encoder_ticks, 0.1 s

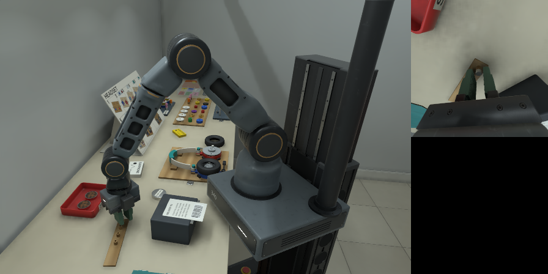R joints 14 37 115 0 29 -122, 456 -97 23, -1 0 -100, -95 -33 1, 18. Torso joints 503. Base. Camera 531 601 621, -39 -81 -44, -91 42 3
2204,2465,3352,2044,2383,656,18,503,0,0,2048

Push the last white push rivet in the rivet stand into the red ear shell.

2203,2466,3351,2044,2382,657,0,503,0,0,2048
